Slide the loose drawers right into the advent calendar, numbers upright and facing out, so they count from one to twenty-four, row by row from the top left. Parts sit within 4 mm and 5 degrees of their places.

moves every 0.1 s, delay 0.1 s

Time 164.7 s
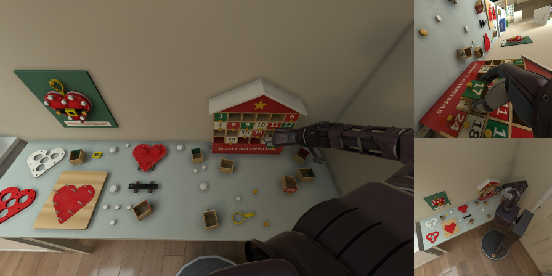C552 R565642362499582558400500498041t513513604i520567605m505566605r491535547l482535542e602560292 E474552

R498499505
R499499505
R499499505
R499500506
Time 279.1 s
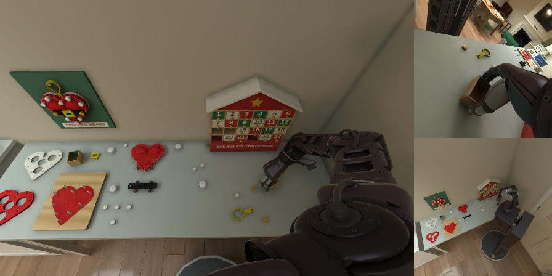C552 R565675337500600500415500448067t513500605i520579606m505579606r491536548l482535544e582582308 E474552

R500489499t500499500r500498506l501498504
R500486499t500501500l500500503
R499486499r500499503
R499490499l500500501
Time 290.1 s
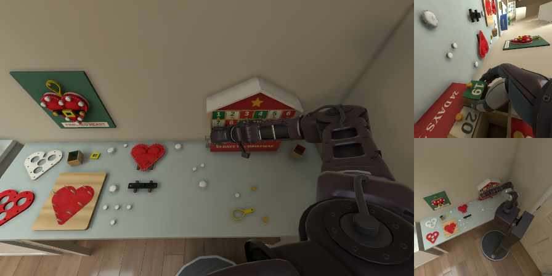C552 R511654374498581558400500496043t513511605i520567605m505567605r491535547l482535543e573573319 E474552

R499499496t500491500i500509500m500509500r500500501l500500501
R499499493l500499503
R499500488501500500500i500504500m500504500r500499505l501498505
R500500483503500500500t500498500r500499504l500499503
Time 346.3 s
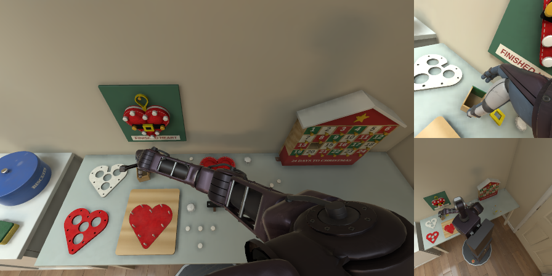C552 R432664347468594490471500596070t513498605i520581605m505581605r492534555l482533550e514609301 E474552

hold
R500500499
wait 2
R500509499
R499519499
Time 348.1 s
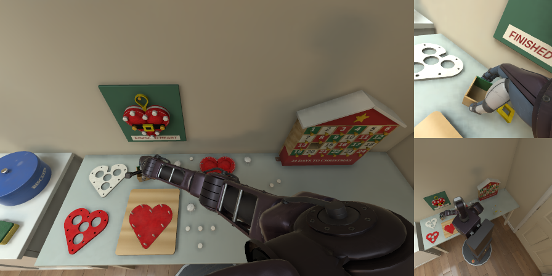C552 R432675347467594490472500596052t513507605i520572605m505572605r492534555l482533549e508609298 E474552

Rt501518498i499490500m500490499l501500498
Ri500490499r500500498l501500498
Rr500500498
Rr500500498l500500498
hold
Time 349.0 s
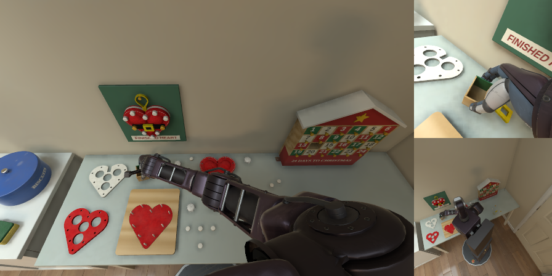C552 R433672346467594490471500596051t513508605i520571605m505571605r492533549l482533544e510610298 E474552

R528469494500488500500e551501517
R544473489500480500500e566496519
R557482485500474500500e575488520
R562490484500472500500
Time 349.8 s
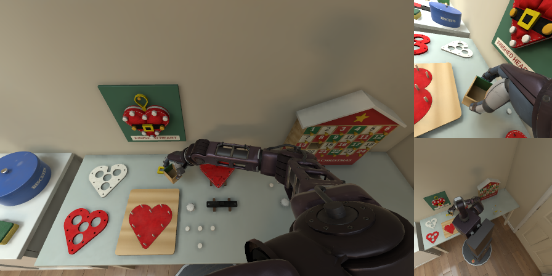C552 R470659338478594475425500566051t513508605i520571605m505571605r492534548l482534544e555601311 E474552

R538498492500481501500
R535499493500482500500
R533500494499483500500
R534500494499483500500
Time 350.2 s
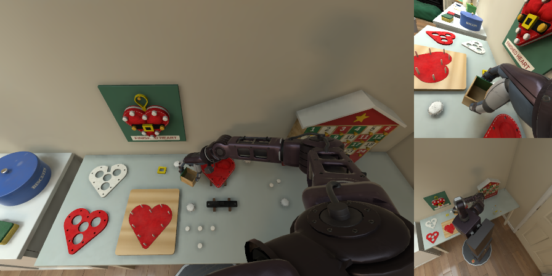C552 R485659334485594470410499544051t513508605i520571605m505571605r492534548l482534544e567591313 E474552

R536500493500481500500
R539500492500479500500
R545499491500477500500
R552500491500474500500
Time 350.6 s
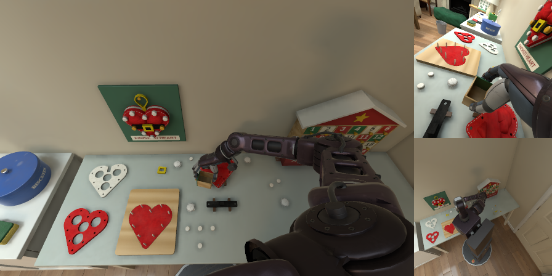C552 R501659332493594466402500519051t513508605i520571605m505571605r492534548l482534544e574588311 E474552

R556501490500472500500
R560502490500470500500
R562504490500470499500
R561509490500470499500
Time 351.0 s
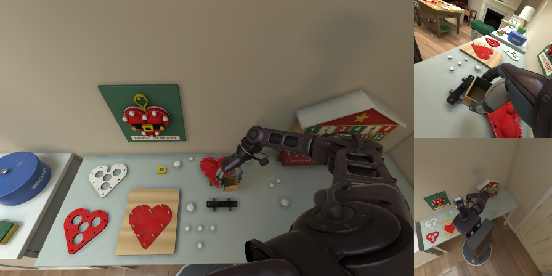C552 R525659328506594466402499480051t513508605i520571605m505571605r492534548l482534544e580585308 E474552

R554517492500474499500
R543526494500480499500e492507502
R527531495500488499500e486510505
R513528497e485511505
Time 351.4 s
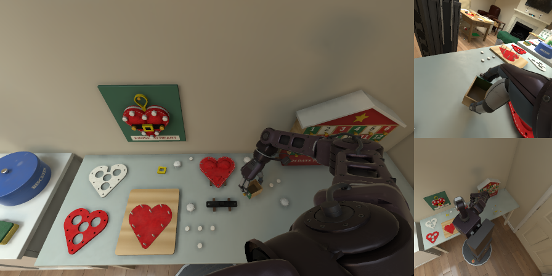C552 R545667326516594470413499450051t513508605i520571605m505571605r492534548l482534544e580585307 E474552

R505521499
R502513500
R500506499
R499502499
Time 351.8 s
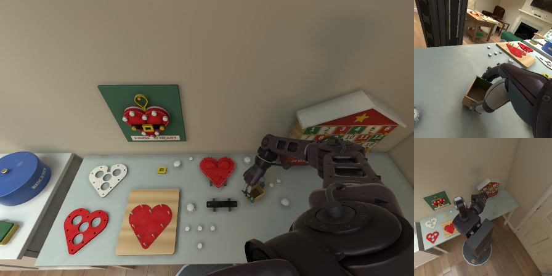C552 R548675326517594470414499448051t513508605i520571605m505571605r492534548l482534544e576590308 E474552

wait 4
Rt501514499i499493500m500493499r500501500l500501499
Rt500505500i500498500m500498500l500501500
Rt500499500i500501500m500501500r500499500l500499500
Rt500497500i500503500m500503500r500499500l500499500
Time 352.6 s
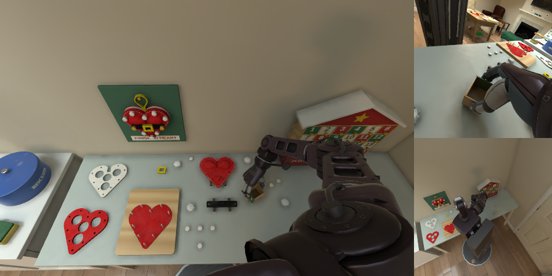C552 R548675326517594470414500448052t513507605i520572605m506572605r492535548l482535543e575590308 E474552

R499498499t500495500i500505500m500505500
R499497499t500491500i500508500m500508500r500500503l500499503
R500493500t500494500r500499503
R500489500i500503500r500500505l500501504
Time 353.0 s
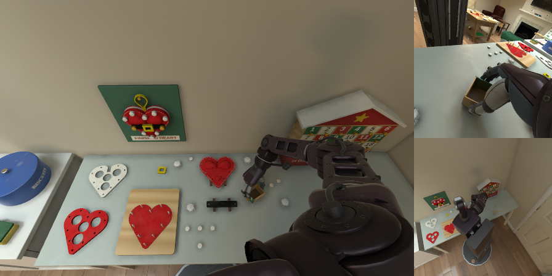C552 R548675325518594470414500448064t513501605i520577605m506577605r492534548l482533544e576590308 E474552

R499486499m500501500r500500504l501500504
R499486499
R499491499r500500502l500500501
Rl500500501
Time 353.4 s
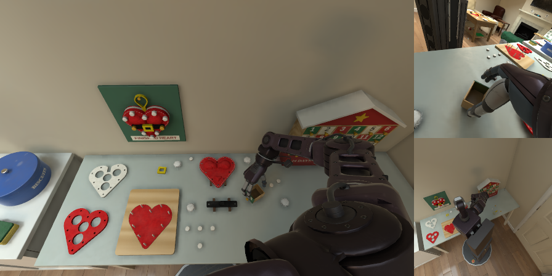C552 R548670325518594470414500448070t513498605i520581605m506581605r492533554l482533549e579586308 E474552

hold
Rr500500501
hold
hold
hold
R499499500
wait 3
R496491499502501500500t500504500i500495500m500495500
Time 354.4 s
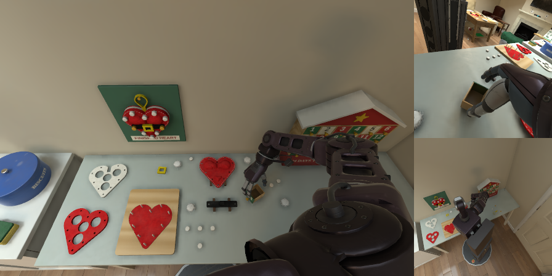C552 R548669326517594470414500448070t513498605i520581605m506581605r492533555l482533550e579586308 E474552

R493484498504504501500
R490483496507511503500
R487488494511517505500
R484493493514520506500t500508500i499496500m500496499r500501499l500500499
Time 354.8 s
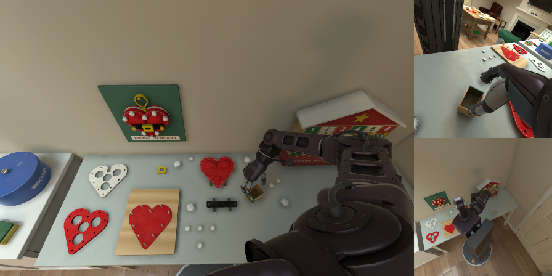C552 R545665325514596474411501454062t513502605i520576605m506576605r492533555l482533550e584582306 E474552

R482497493515521505500t500502500i500498500m500498500r499500500l501500500
R482498493515522504500t500509500i500496500m500495500r500500499l500500499
R484499494515521503500t499497499i500502500m500502500r500500501l500500501
R488499495514519501500
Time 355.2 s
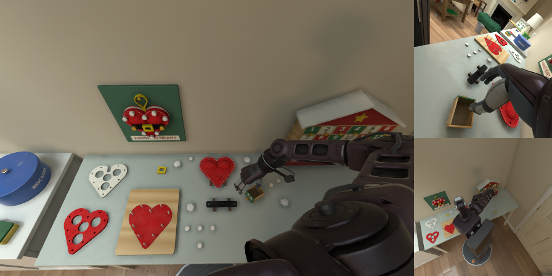C552 R538663323503600492402501482054t513507605i520573605m506573605r492534555l482533550e593574300 E474552

R491499496512516501500
R493499497509512501500t500498500
R494499498506508500500
R496499498504505500500
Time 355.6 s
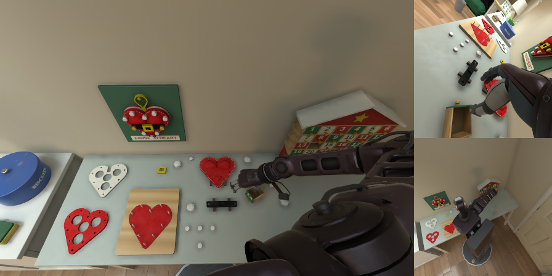C552 R535663322501600508400501504059t512504604i520575605m506575605r492534556l482533550e596570298 E474552

R496499498503504500500
R497500497502504500500
R496499498503504499500
R497500498503505499500
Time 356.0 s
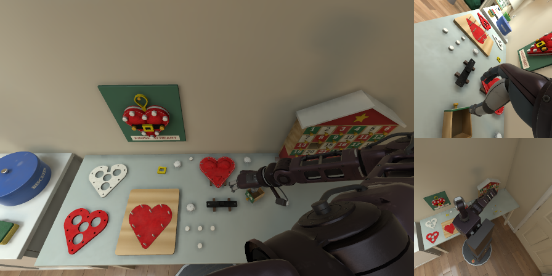C552 R534663322501599512401500511059t512503604i520575605m506576605r492534556l482533550e597570297 E474552

R497500498504506499500e504506490
R497500498505507499500
R497499498507509498500
R498499498510513497500
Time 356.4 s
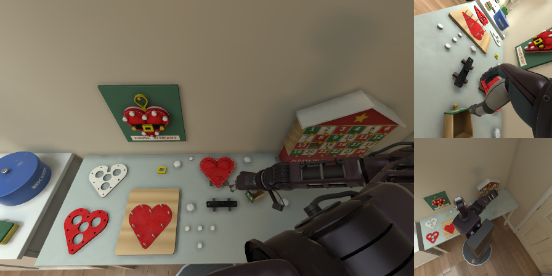C552 R533663322504598517402500518059t512503604i520575605m506576605r492534556l482533550e598573293 E474552

R498498498512517496500
R499498498515521495500
R501497499516523493500
R505497500516524491500
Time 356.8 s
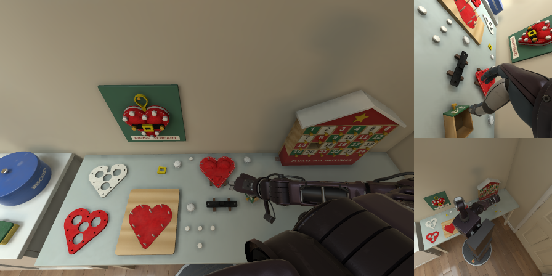C552 R532662321514594530408501540059t512503604i520575605m506576605r492534556l482533550e600584279 E474552

R507496501515524489500
R510497501514525488500
R512497502513524487500
R512500502511521487500
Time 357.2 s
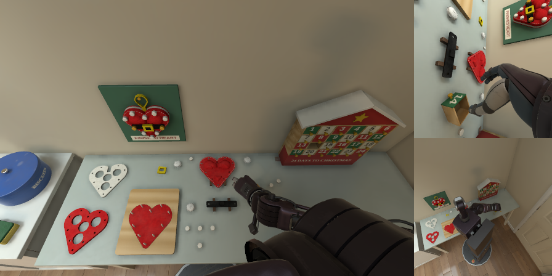C552 R537660322538584540427500568059t512503604i520575605m506576605r492534556l482533550e594599262 E474552

R509503502508517489500
R506509501505512492500
R504512501503507495500
R502511501
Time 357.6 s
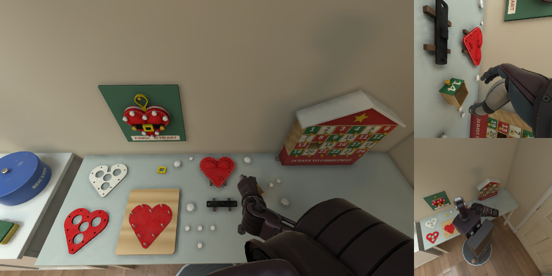C552 R542661323559572537446500584059t512503604i520575605m506576605r492534556l482533550e584609253 E474552

R500508501
hold
R499502500
hold
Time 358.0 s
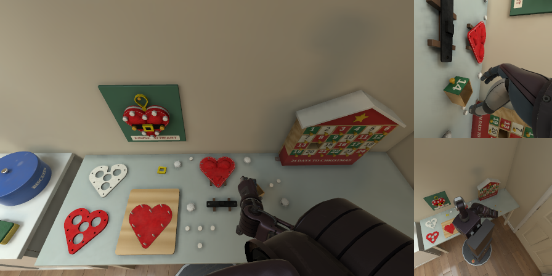C552 R543664323561570537448500586059t512503604i520575605m506576605r492534556l482533550e582611252 E474552

R499500500
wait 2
R499509500
R499519500
R499524500
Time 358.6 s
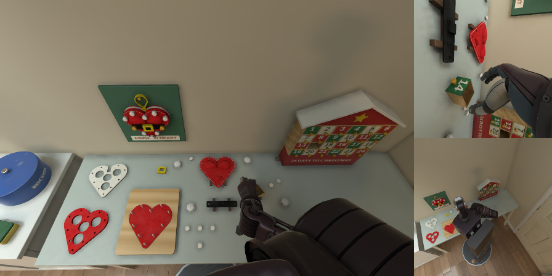C552 R543667323561570537448500586059t512503604i520575605m506576605r492534556l482533550e582611252 E474552

R499522500500499501500t500501500
R499517499t500507500i500497500m500497500r500500499l500500499
R499511499t500503500m500496500e499502503
R499505500t500507500i500496500
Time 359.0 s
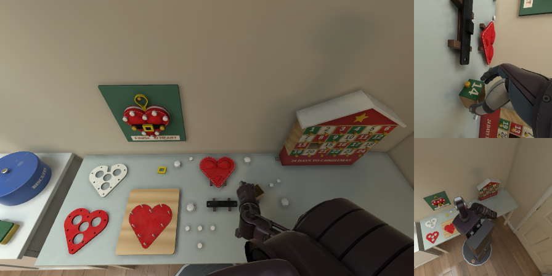C552 R543675323560571537448500585054t512507604i520574605m506574605r492534555l482533550e579613252 E474552

Rt500499500i500499500
Rr500500501l500500501
Rt500505500i500495500m500495500
Rt500505500
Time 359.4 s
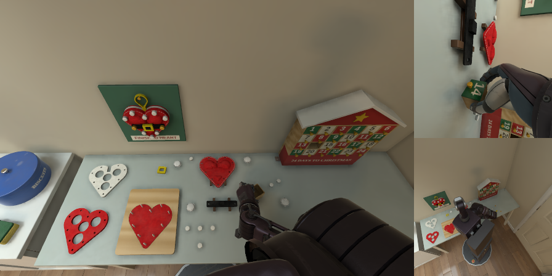C552 R543675323560571537448500585051t512508604i520572605m506572605r492534555l482533550e579613252 E474552

R499500500t500505500i500495500m500495500
Rt500499500i501500500m500495500
Rt500504500i500498500m500499500r500500499l500500499
Rt501512498i500495499m500497499r500500498l500500498
Rt501519497i499492499m500494498r500500497l501500498
Rt501518497i499492499m500492498l501500498
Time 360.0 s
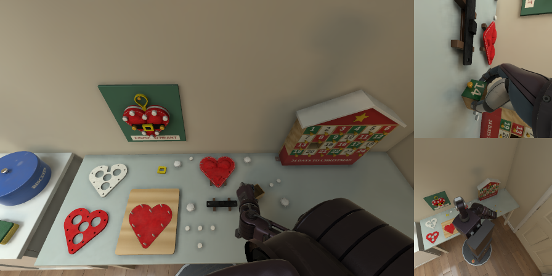C552 R543675323560571537448500585043t512512604i520567605m506567605r492534555l482533550e579613253 E474552

Rt501518497i499489499m499490498r500500498l501500498
Rr500500498
Rr500500498l500500498
Ri499490499r500500498
hold
Rt502519496r500500498l500501498
R500494500
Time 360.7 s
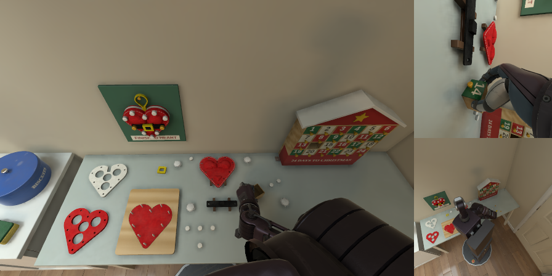C552 R543675323560571537448500585041t512513604i520566605m505566605r492534550l482533546e579613252 E474552

R500484500
R506472501500497500500r500501499l500501499
R514462502500490500500
R526460504500482499500
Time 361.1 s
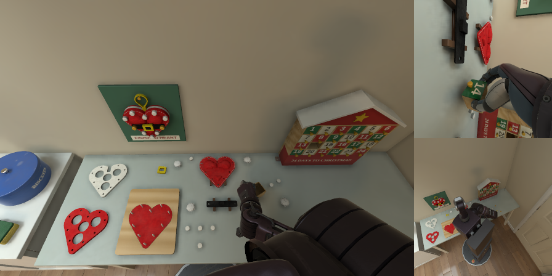C552 R544669323559571538447500585041t513513604i520567606m505566605r492534549l482534544e583610253 E474552

R536465507500476499500t500519496m500491498r499501499l500500499
R542473508500474500500
R541479508500474500500e537426519
R536484507500478500500e523442509
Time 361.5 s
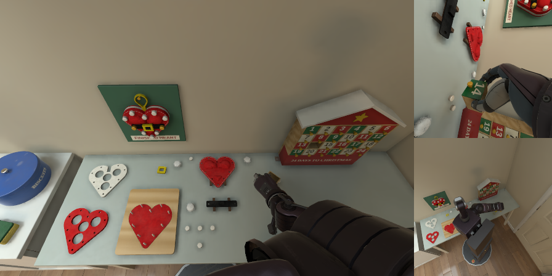C552 R557655326546571554424500565041t512513604i520567606m505566605r491535548l482535543e603586260 E474552

R528490505499483499500e509475482
R526492505500487499500e499502457
R527492504500488499500e494513453
R528491504501487500500
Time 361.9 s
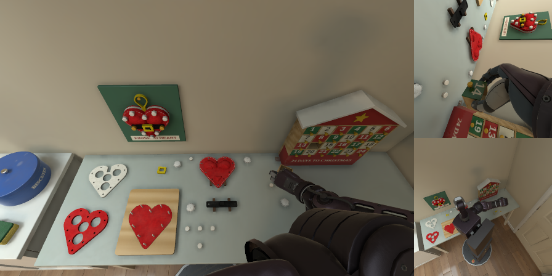C552 R570651329530571563410500543041t512513604i520566606m505566605r491535548l482535543e608572254 E474552

R530491506501486500500
R534492508500486500500
R536492508500486500500e496509497
R539491509500486500500e494516502
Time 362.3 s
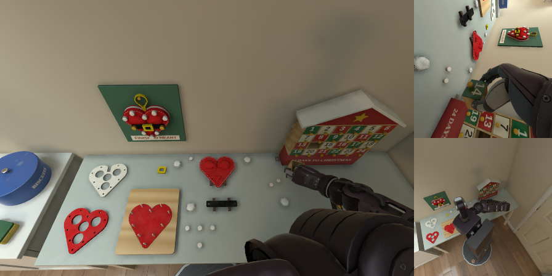C552 R582647331518571568403500525041t512513604i520566606m505566605r491535548l482535543e607575245 E474552

R542491511500485499500e494520512
R539493514500486500500e497516525
R532494519500488500500e500508535
R521495521500492500500
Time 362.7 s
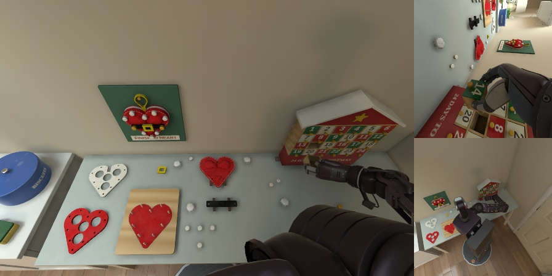C552 R598644336504570571400500505041t512513604i520566606m505566605r491535548l482535543e605581249 E474552

R512496521t502518497r500501499
R505498517
R501499512
R500499506
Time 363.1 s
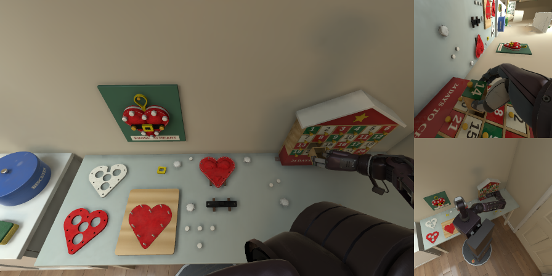C552 R605642344498570571400500498041t512513604i520566606m505566605r491536547l482535543e604582260 E474552

R499500502
hold
hold
hold
R498499501499499500500
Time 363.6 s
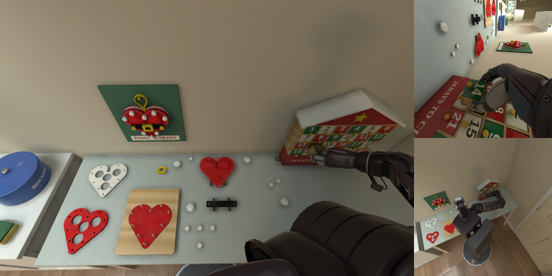C552 R605643345499570571400500498041t512513604i520566606m505566605r491536547l482535543e604582262 E474552

R498498504498498500500
R499498506498498500500
R499498507
R499499506
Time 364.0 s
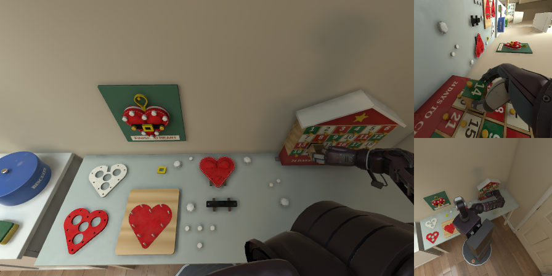C552 R605642347497572570400500496041t512513604i520566606m505566605r491536547l482535543e604581265 E474552

R498499506
R498499506
R499499506500500500500
R499500506
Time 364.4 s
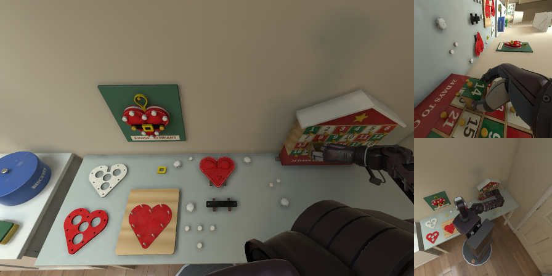C552 R605642349497572569400500496041t512513604i520566606m505566605r491536547l482535543e604582267 E474552

R498499506
R498499506
R498499506
R498500506
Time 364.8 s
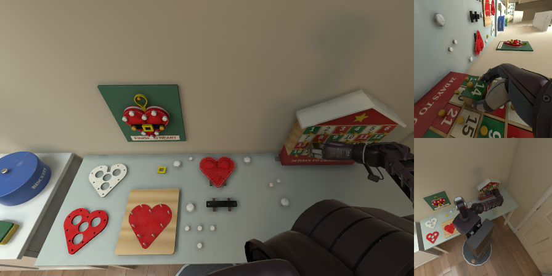C552 R605642352497572570400500496041t512513604i520566606m505566605r491536547l482535543e603582270 E474552

R499500505
R499499505
R498499506
R498499506
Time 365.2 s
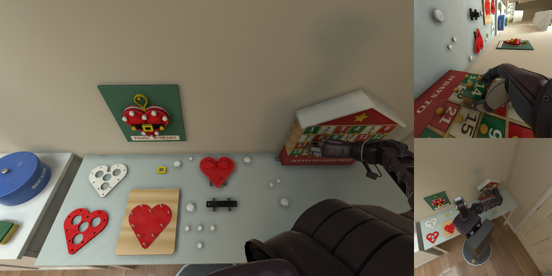C552 R605642354497572570400500496041t512513604i520566606m505566605r491536547l482535543e603582273 E474552

R498499506
R499499505
hold
hold
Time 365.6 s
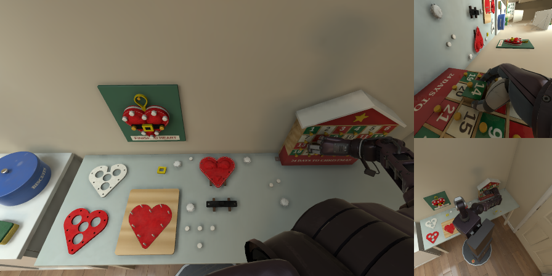C552 R605642357497572569400500496041t512513604i520566606m505566605r491536547l482535543e602582275 E474552

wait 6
Rt501512498i500494499m500495499
R498500499t500502500i500499500m500499500
Rt500498500i500502500m500502500
Rt500497500i500504500m500504500
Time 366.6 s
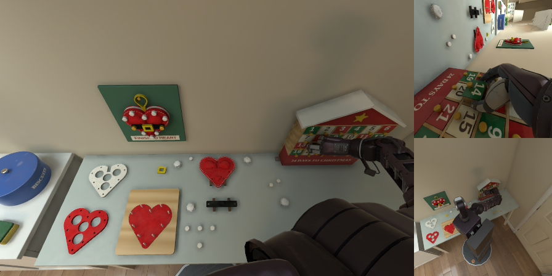C552 R605642356497572570400500496043t512511604i520567606m506567605r491536547l482535543e602582276 E474552

R499499500t500492500i500508500m500508500r500499501l500500501
Rt500491500i500508500m500508500l501498502
Rt500494500i500505500m500505500r500499505l500498504
Rt501498500r500499504l500499503
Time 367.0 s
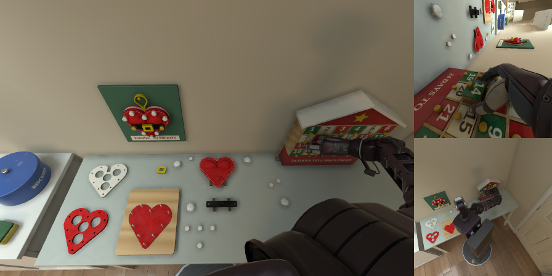C552 R605642357497572570400500496059t512503605i520575606m506575605r492535548l482534544e602582275 E474552

hold
R498499499r500500502l501500501
R498499498l501500501
R499499496r500500502l500500501
